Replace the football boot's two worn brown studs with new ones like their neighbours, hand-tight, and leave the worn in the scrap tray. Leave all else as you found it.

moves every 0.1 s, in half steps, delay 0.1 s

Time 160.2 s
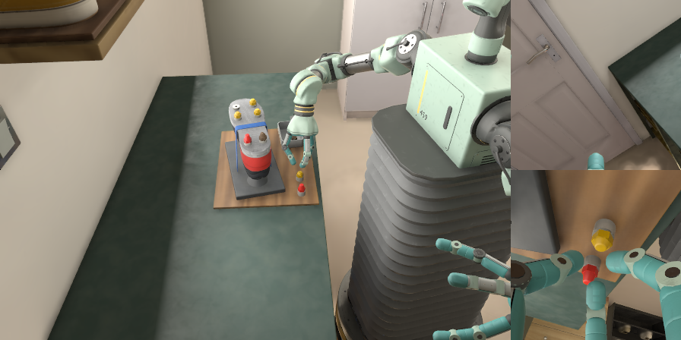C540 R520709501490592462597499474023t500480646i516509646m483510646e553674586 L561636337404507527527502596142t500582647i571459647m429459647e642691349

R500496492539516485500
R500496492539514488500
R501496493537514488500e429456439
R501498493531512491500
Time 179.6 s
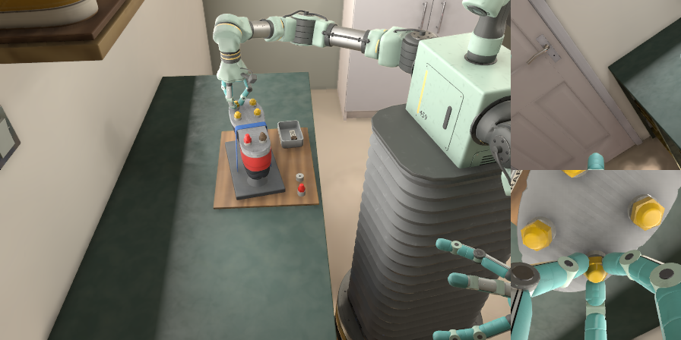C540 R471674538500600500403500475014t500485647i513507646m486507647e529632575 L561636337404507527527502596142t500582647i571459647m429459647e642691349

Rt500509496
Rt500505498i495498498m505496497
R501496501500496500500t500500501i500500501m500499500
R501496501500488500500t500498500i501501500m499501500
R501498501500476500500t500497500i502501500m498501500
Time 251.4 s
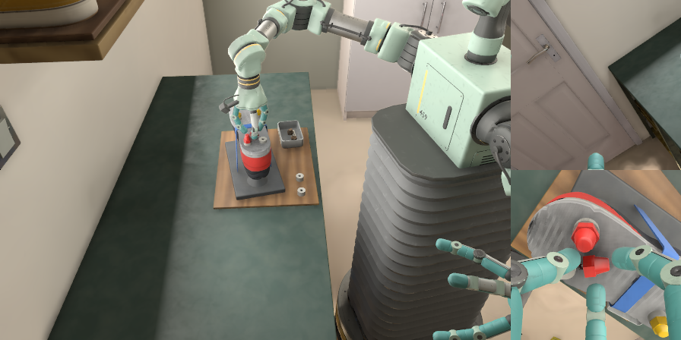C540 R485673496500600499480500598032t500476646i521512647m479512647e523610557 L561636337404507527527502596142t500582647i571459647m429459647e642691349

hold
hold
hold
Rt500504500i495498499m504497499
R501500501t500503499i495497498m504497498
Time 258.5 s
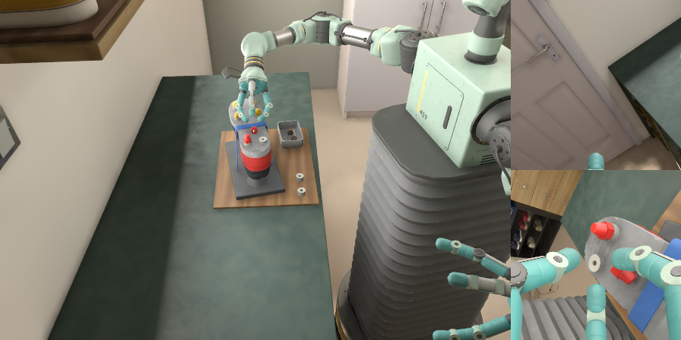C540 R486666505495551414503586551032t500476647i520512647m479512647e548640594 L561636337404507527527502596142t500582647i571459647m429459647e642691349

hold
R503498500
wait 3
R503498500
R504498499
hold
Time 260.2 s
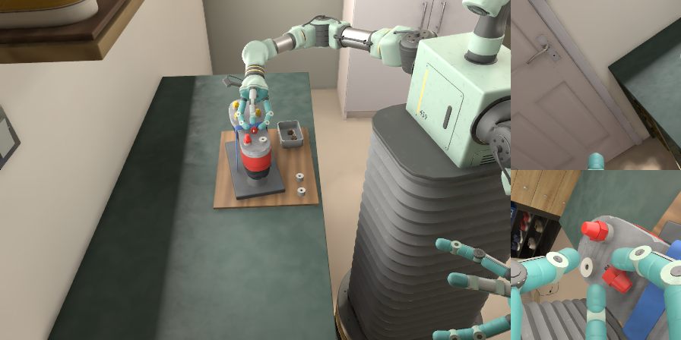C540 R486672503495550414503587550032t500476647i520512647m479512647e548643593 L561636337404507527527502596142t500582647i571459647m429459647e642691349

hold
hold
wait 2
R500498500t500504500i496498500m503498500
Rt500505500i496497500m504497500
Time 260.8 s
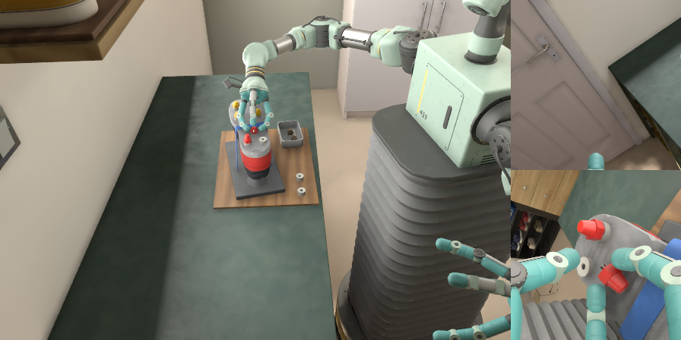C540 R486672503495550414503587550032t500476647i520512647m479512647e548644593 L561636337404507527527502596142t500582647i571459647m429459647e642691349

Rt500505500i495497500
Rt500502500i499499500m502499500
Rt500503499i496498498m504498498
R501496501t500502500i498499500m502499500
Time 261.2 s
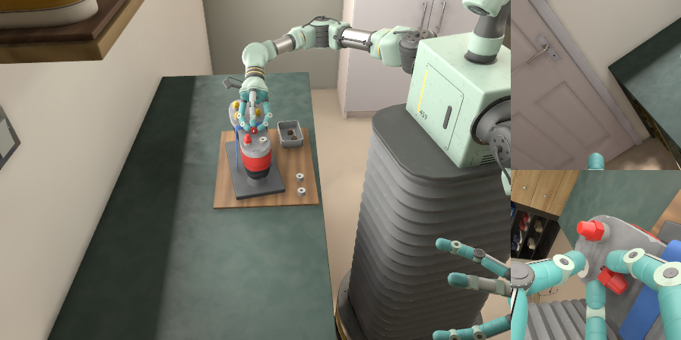C540 R486672503495550414503587550022t500481647i516509647m483510647e547644593 L561636337404507527527502596142t500582647i571459647m429459647e642691349

Rt500502499i496498499m503498499
hold
R501498499t500502500i496498499m503498499
Rt500501500
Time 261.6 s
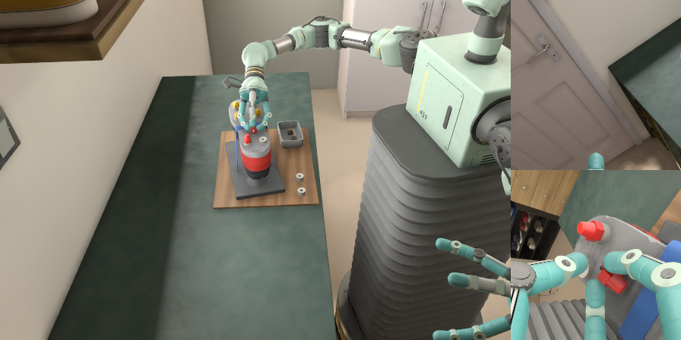C540 R486672503495550414503587550018t500483646i514508646m484508646e547644593 L561636337404507527527502596142t500582647i571459647m429459647e642691349

R501498496t500501500
Rt500499501i501501500m501501500
R503498497i501502500
R503498497
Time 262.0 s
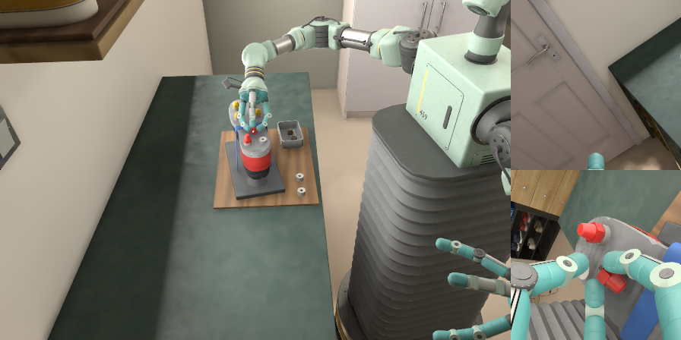C540 R486672502495550414503587550017t500484646i515508647m484508646e547644593 L561636337404507527527502596142t500582647i571459647m429459647e642691349

R503498497m501501500
R503500497m501500500
Ri499500500
hold
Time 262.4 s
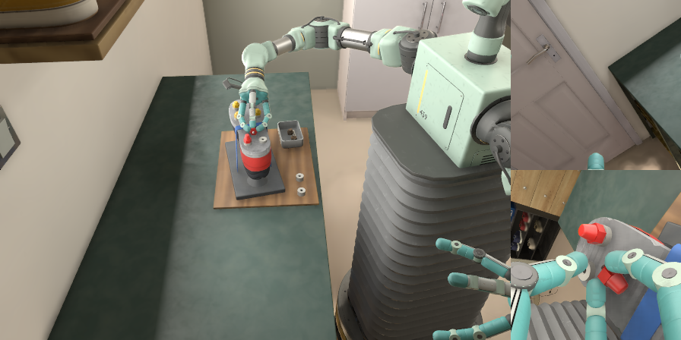C540 R486673501495550414503587550018t500483647i515509647m485509646e547644593 L561636337404507527527502596142t500582647i571459647m429459647e642691349

hold
hold
R501498499506500500500
R503496497511500500500
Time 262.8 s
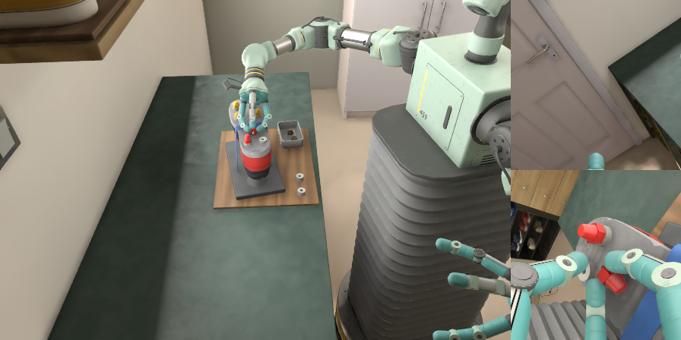C540 R486673501495550414503587550018t500483647i515508647m485508646e547644593 L561636337404507527527502596142t500582647i571459647m429459647e642691349

R501496496517500500500
R501496496518502498500
R501498496518502498500
R503498497517500500500
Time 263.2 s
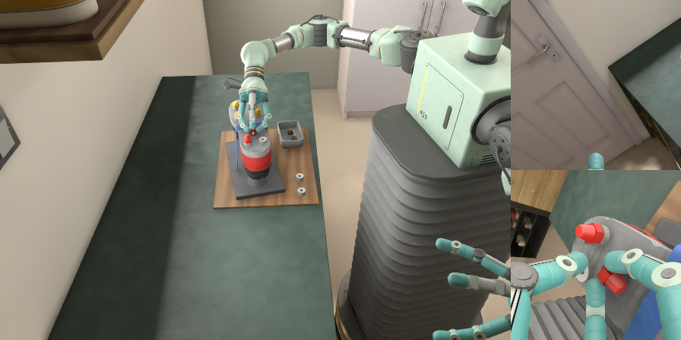C540 R486673501495556418503583556018t500483647i515508647m485508646e545642592 L561636337404507527527502596142t500582647i571459647m429459647e642691349

R501498499511500500500i499501500
hold
R501498501503500500500
Ri498501500
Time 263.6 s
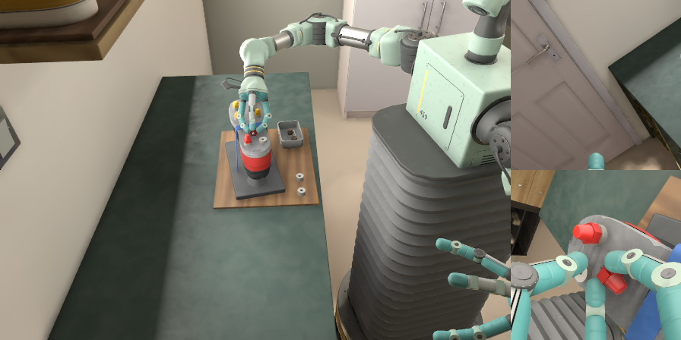C540 R486673500495562422504578562018t500483647i515508647m485508646e544640591 L561636337404507527527502596142t500582647i571459647m429459647e642691349

Rm501501501
hold
Rt500492500i506505499m494505500
Ri507506499m493506500
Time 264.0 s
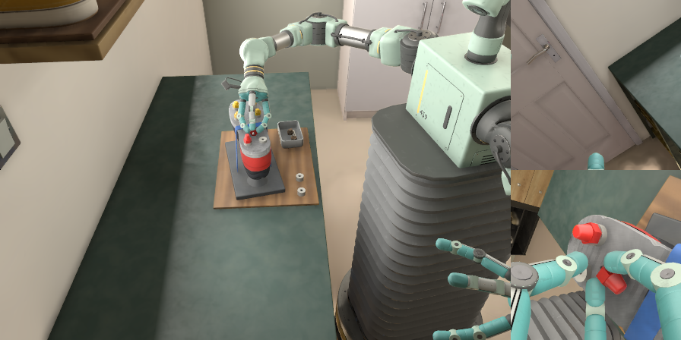C540 R486673500495563422504578563018t500483647i515508647m485508647e544640590 L561636337404507527527502596142t500582647i571459647m429459647e642691349

Ri508506499m493506499
Ri504502501m497502500
Ri501499501m500499500
hold
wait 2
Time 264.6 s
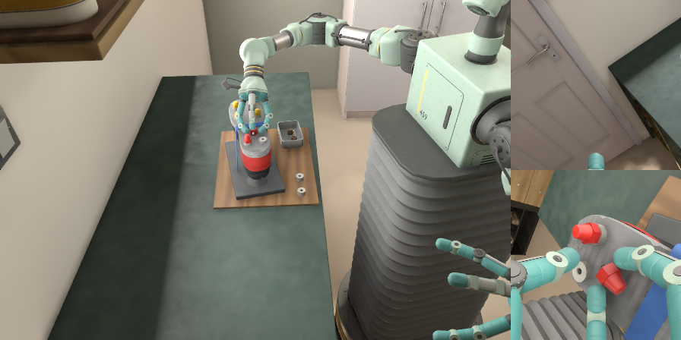C540 R486673500495563422504578563034t500475647i522513647m478513647e544640590 L561636337404507527527502596142t500582647i571459647m429459647e642691349

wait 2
R501498501497500500500
R503500503492500500500
R501502504486500500500
R503504506483500500500
R503506506482500502500
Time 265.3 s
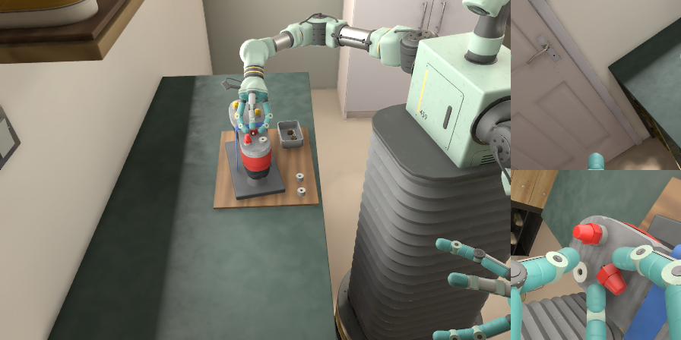C540 R486673500495560420504580560033t500475647i521512647m479512647e544641591 L561636337404507527527502596142t500582647i571459647m429459647e642691349

R503504506482502502500
R503504506484502502500
hold
hold
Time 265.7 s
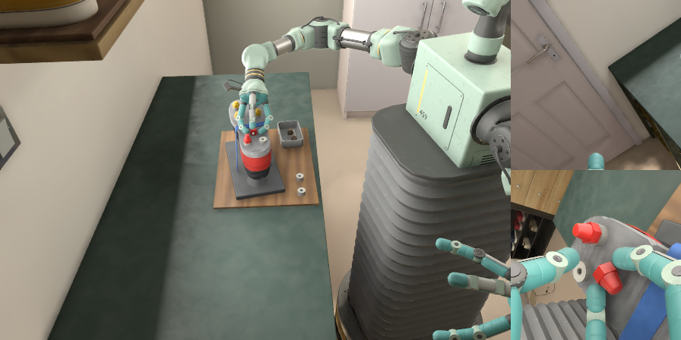C540 R486674501494552415504585552033t500475647i521512647m479512647e547644592 L561636337404507527527502596142t500582647i571459647m429459647e642691349

hold
hold
Rt500506500i495497500m505497500
hold
R503498500t500506500i495497500m505497500
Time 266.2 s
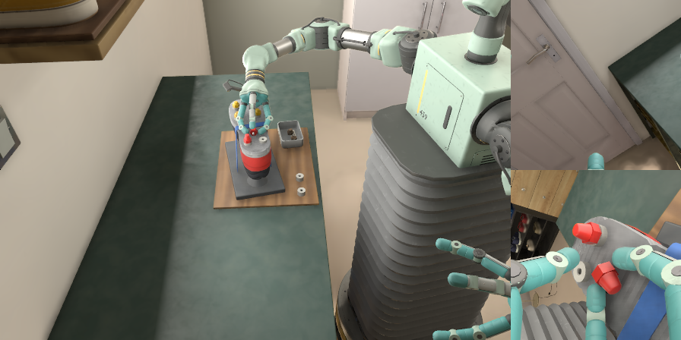C540 R486674501494550414503586550031t500476647i521512647m480512647e547645593 L561636337404507527527502596142t500582647i571459647m429459647e642691349

Rt500501499i497499499m502499499
Rt500503498i493497497m506497497
Rt500506496i489495494m510495494
Rt500507497i489494494m511494494
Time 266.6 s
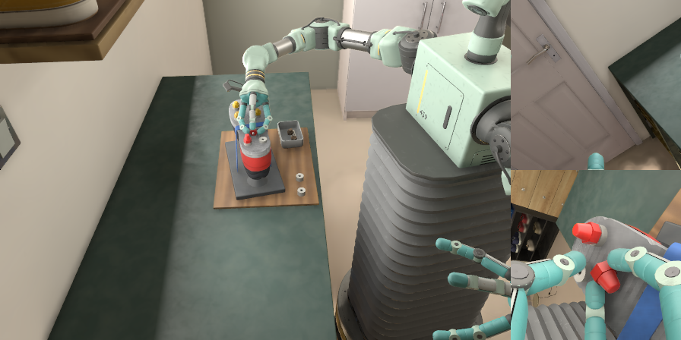C540 R486674501494550414503586550023t500482646i518510647m482510647e547645593 L561636337404507527527502596142t500582647i571459647m429459647e642691349

Rm511496495
R501498499t500502500
hold
hold
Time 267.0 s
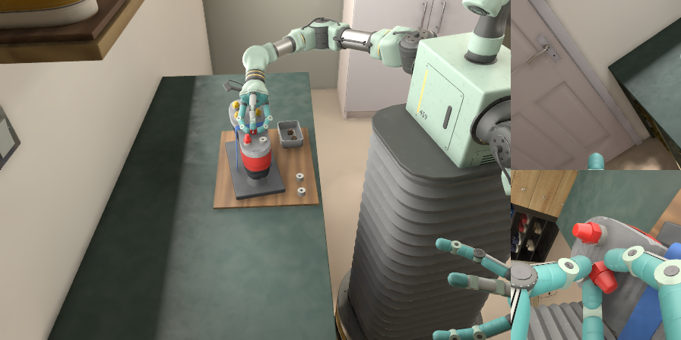C540 R486674501494550414503586550016t500487644i517507646m483506645e547645593 L561636337404507527527502596142t500582647i571459647m429459647e642691349

R501494501t500501499i489498496
R501490501
R503486503
R503484503
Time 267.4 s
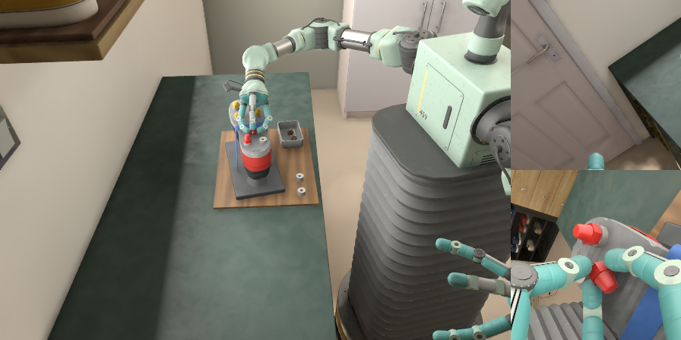C540 R486674501494550414504586550016t500487644i517507646m483506645e547645593 L561636337404507527527502596142t500582647i571459647m429459647e642691349

R501484501
R501486501
hold
R503494500m510499496
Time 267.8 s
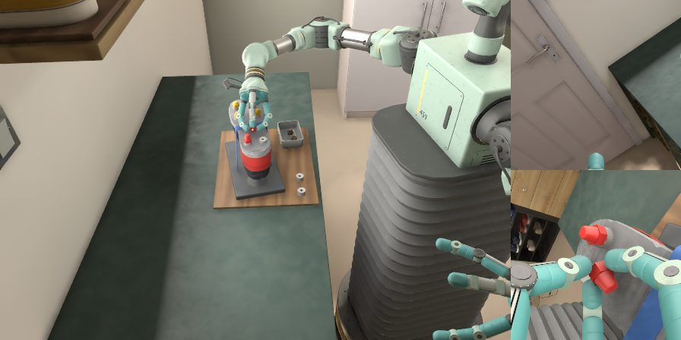C540 R486672501494550414504586550016t500487643i517507646m483506645e547644593 L561636337404507527527502596142t500582647i571459647m429459647e642691349

hold
hold
Ri490497495
Ri491498496m509500497
R501496501t500499501i492498497m508501498
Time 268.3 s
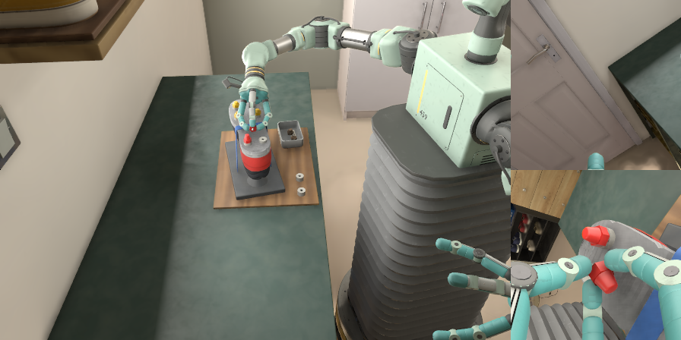C540 R486671501494550414504586550016t500487643i517507646m483506645e547644593 L561636337404507527527502596142t500582647i571459647m429459647e642691349

R501494501i493499497m507501498
R501492501t500498501i494500498m506501499
Ri495500498
R503492500t500498500m505501498
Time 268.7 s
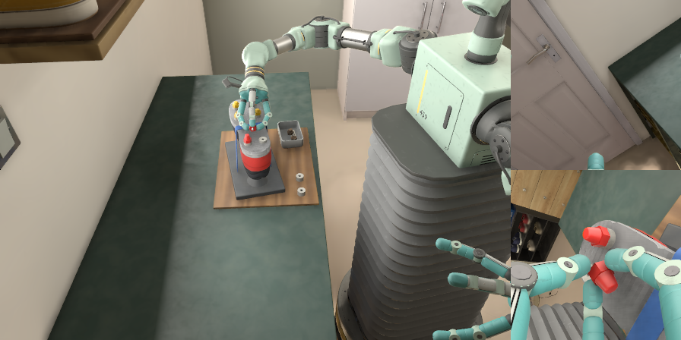C540 R486671501494550414503586550018t500486644i517507646m483506645e547643593 L561636337404507527527502596142t500582647i571459647m429459647e642691349

Rm505500498
Rt500499500i495499498
hold
hold
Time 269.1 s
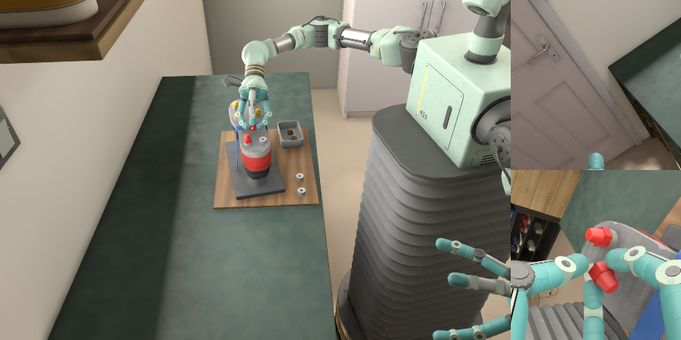C540 R486670501494550414503586550020t500484644i518508646m483507645e547643593 L561636337404507527527502596142t500582647i571459647m429459647e642691349

Rt500499501m504501499
hold
hold
hold
hold
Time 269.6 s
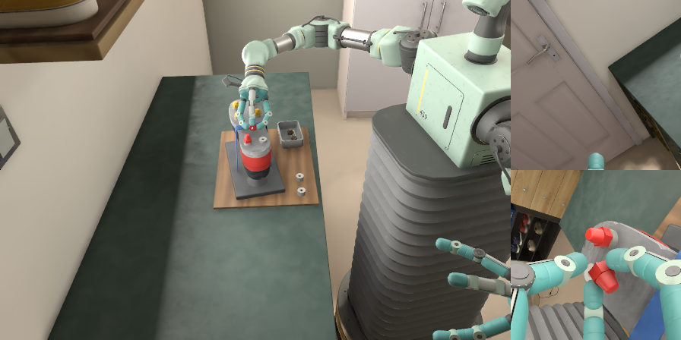C540 R486670501494550414503586550021t500483645i518508646m483507646e547643593 L561636337404507527527502596142t500582647i571459647m429459647e642691349

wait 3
Ri495500499
hold
hold
Ri495499498m504500499
hold
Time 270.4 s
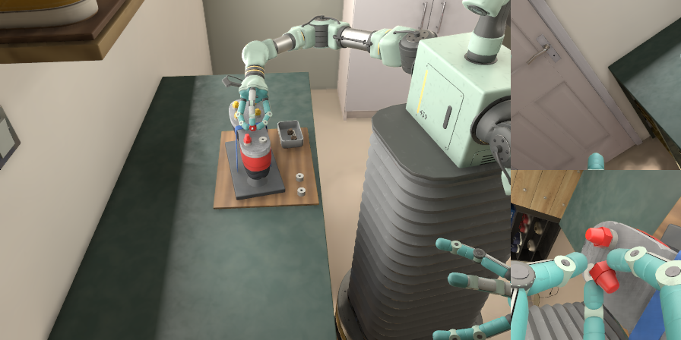C540 R486670501494550414504586550021t500483645i518509647m483507646e547643593 L561636337404507527527502596142t500582647i571459647m429459647e642691349

R503494503
R504484501
R510472501501500501500
R528466500511498506500
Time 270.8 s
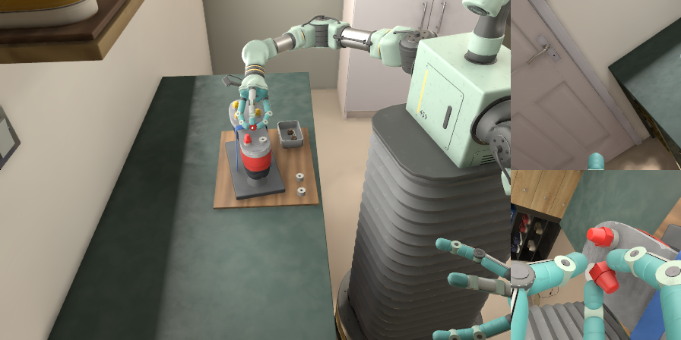C540 R486669501494550414504586550021t500483645i518509646m483507646e547643593 L561636337404507527527502596142t500582647i571459647m429459647e642691349

R551466497523496508500
R572476495534496514500
R586484492541494515500
R589492492544494515500e506452508
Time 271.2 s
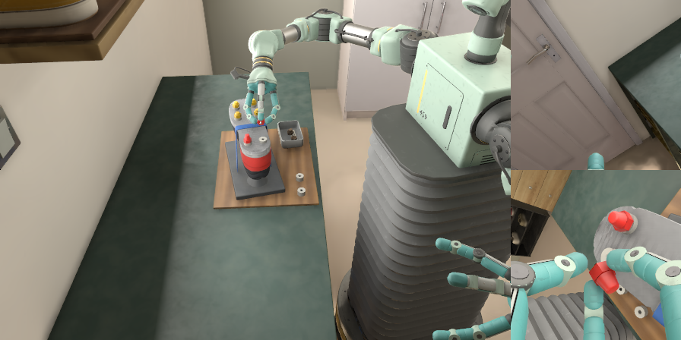C540 R494665500493560421498579561021t500483645i518509646m483507646e548638595 L561636337404507527527502596142t500582647i571459647m429459647e642691349

R585498491544492515500
R575504489545492514500
R565510485545492514500
R554518482545492514500
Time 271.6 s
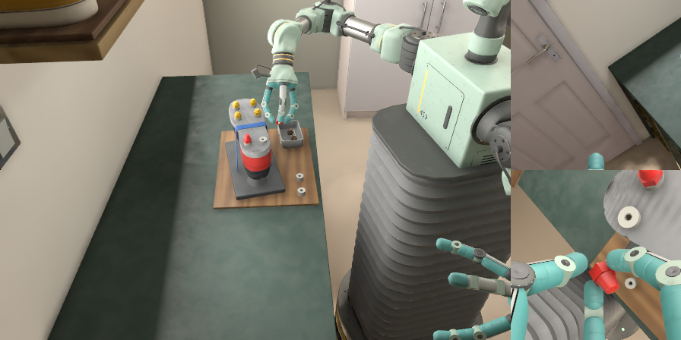C540 R507666499490578438490561578021t500483645i518509646m483507646e549631596 L562636337404507527527502596142t500582647i571459647m429459647e642691349

R546524481545490514500
R539528480545490511500
R534532477545490511500
R527536476547490509500
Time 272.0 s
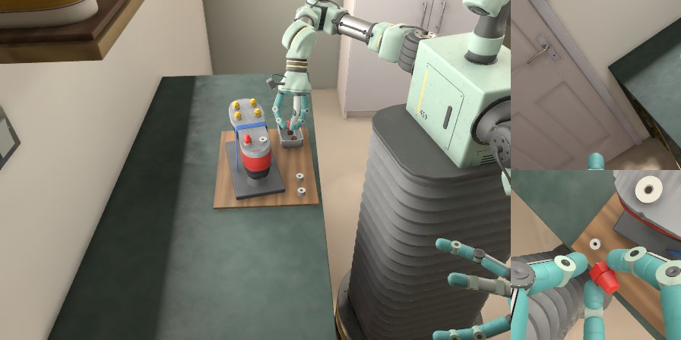C540 R514670496487590459482539590021t500483645i518509646m483507646e542626589 L561636337404507527527502596142t500582647i571459647m429459647e642691349

R522540474547490509500
R517542474547488509500
R514544474545488508500
R512546473547488507500
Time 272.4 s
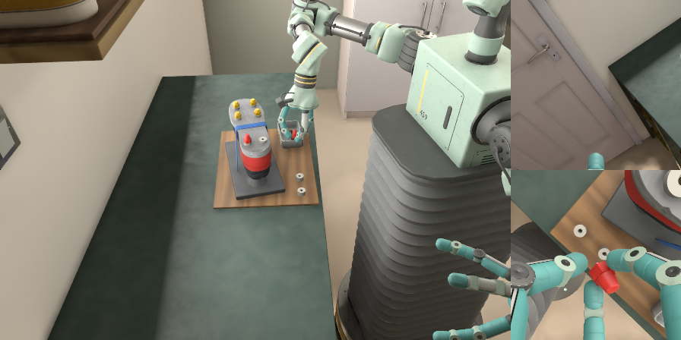C540 R517678493484597482475513596021t500483645i518509646m483507646e531621575 L561636337404507527527502596142t500582647i571459647m429459647e642691349

R511546474547490507500
R511548474547490507500
R511546474545488505500
R511548474547488504500
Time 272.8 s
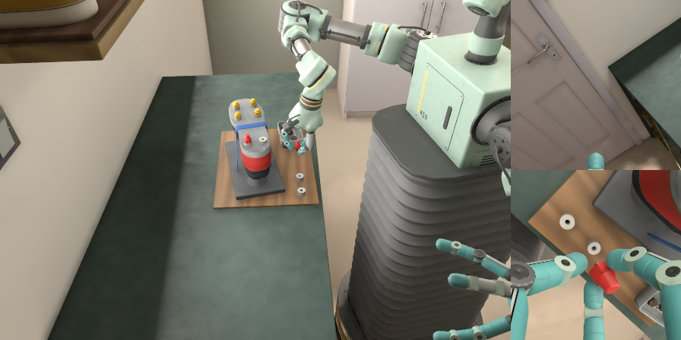C540 R518686489481598507469487594021t500483645i518509646m483507646e521616556 L561636337404507527527502596142t500582647i571459647m429459647e642691349

R512548473545488502500
R511550474547490501500
R512552473547490501500
R511564474545490500500
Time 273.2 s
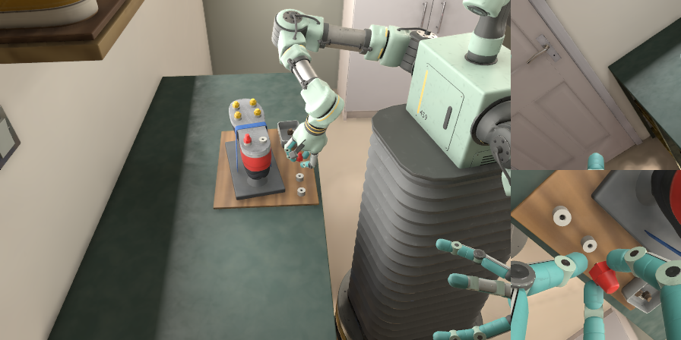C540 R520694485479593531463463585021t500483645i518509646m483507646e516615534 L561636337404507527527502596142t500582647i571459647m429459647e642691349

R510576476542490500500
R508586483531494500500
R506588491520496500500
R504578499
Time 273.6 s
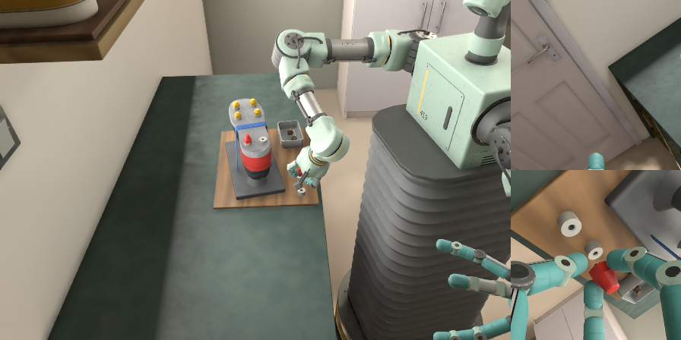C540 R521706481477584550459445573021t500483645i518509646m483507646e515620512 L561636337404507527527501596142t500582647i571459647m429459647e642691349

R501562501
R503538503
hold
hold
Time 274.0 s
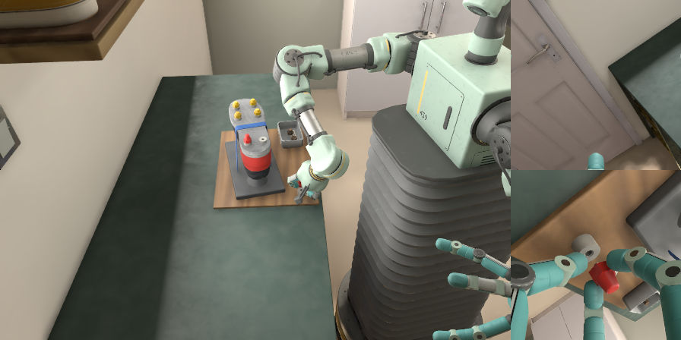C540 R521715481477582552459443572021t500483645i518509646m483507646e515629507 L561636337404507527527502596142t500582647i571459647m429459647e642691349

hold
R501498501
hold
R501500501
R501504501
R503508500
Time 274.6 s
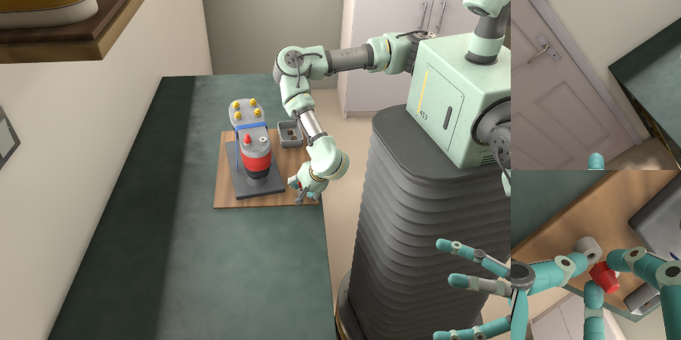C540 R521716481477582552459444572021t500483645i518509646m483507646e515629506 L561636337404507527527502596142t500582647i571459647m429459647e642691349

R501508501
R501508501
R501506501
R501506501
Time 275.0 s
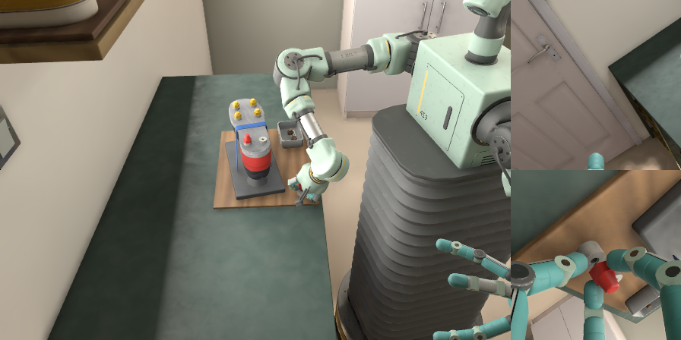C540 R521718481477582552459444572021t500483645i518509646m483507646e515631506 L561636337404507527527502596142t500582647i571459647m429459647e642691349

R501506501
hold
hold
hold
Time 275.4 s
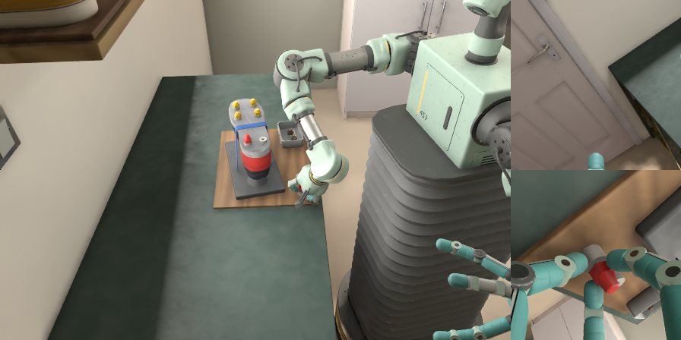C540 R521719481477582552459444572021t500483645i518509646m483507646e515632506 L561636337404507527527502596142t500582647i571459647m429459647e642691349

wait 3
R501498504
hold
hold
R500498503
R500500503
hold
R501502501
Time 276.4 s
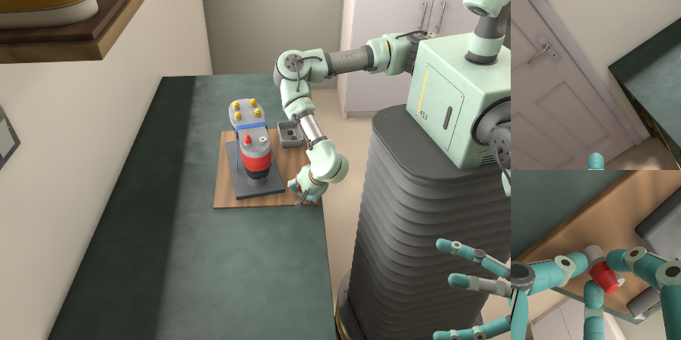C540 R521719481477582552459444572021t500483645i518509646m483507646e515632506 L561636337404507527527502596142t500582647i571459647m429459647e642691349

R503502503
R503502503
hold
hold
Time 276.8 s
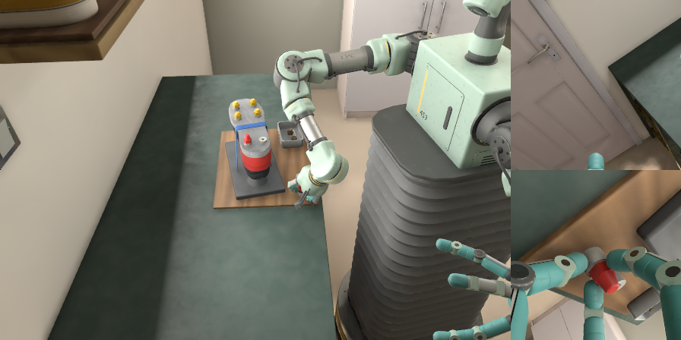C540 R521720481477582552459444572021t500483645i518509646m483507646e515632506 L561636337404507527527502596142t500582647i571459647m429459647e642691349

hold
Ri496499499m504500499
Rt500497500i499501499m501502499
Rt500494501i502502500m498504500
Rt500494501i502503500m497504501
Ri502502500m497503501
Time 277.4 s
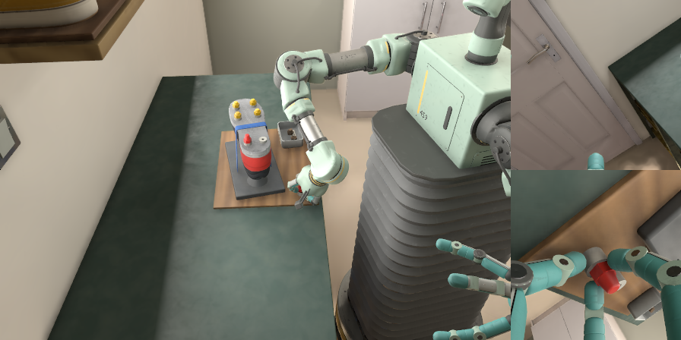C540 R521720481477582552459444572024t500481646i519510646m482509646e515632506 L561636337404507527527502596142t500582647i571459647m429459647e642691349

Rt500496501
Rt500495501m499501500
hold
Rt500495502
Rt500495502
Rt500494502
Rt500494502
hold
Rt500493503
hold
Rt500492503
R501500501
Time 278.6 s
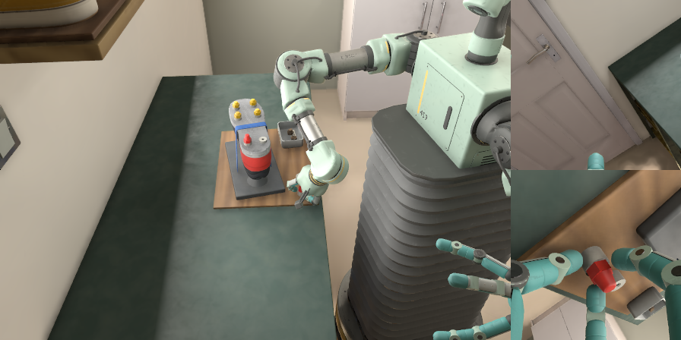C540 R521720481477582552459444572030t500478646i521512646m479512646e515632506 L561636337404507527527502596142t500582647i571459647m429459647e642691349

R500498503494500497500
R499496504487502496500t500491503
R499494507477504495500
R497494509469506492500
R497492511462508488500
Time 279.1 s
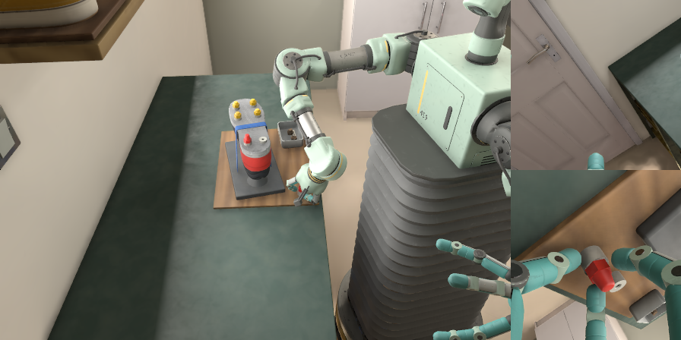C540 R521719481479585548459448575031t500476647i521512646m479512646e514632510 L561636337404507527527502596142t500582647i571459647m429459647e642691349

R497492511456510485500t500494501
R497492514455510484500t500496500
R497494514455510484500t500503499
R497494514457510483500t500506498
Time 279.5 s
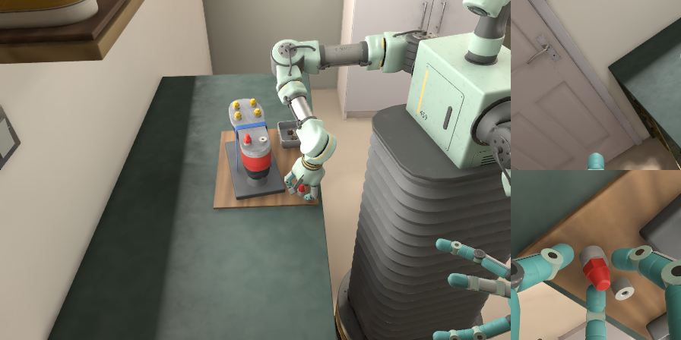C540 R521719482488595528460469586036t500470649i521512646m479512646e514634528 L561636337404507527527502596142t500582647i571459647m429459647e642691349

R497496511462510485500t500506498
R499498510467508488500t500504499
R499498507476506490500
R500498506484504493500
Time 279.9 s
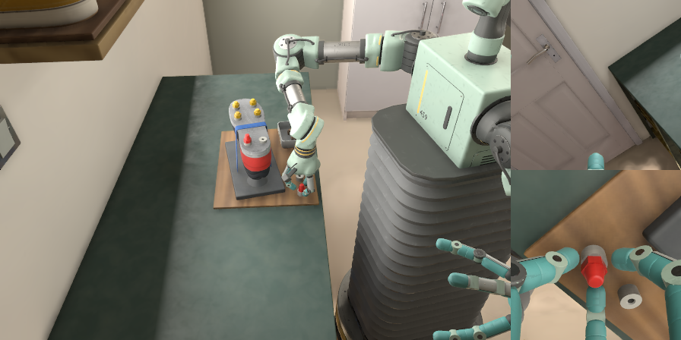C540 R520719483497600507463493593032t500476647i521512646m479512646e517638546 L561636337404507527527502596142t500582647i571459647m429459647e642691349

hold
hold
hold
R500498500500504500500
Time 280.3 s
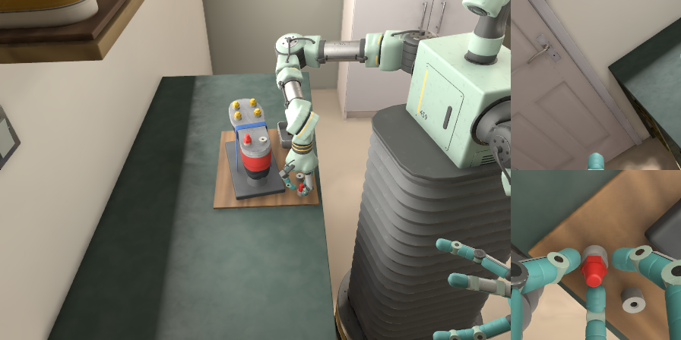C540 R520719483500600500464500593031t500477647i521512646m479512646e518640551 L561636337404507527527502596142t500582647i571459647m429459647e642691349

R501498499500506500500
hold
hold
hold
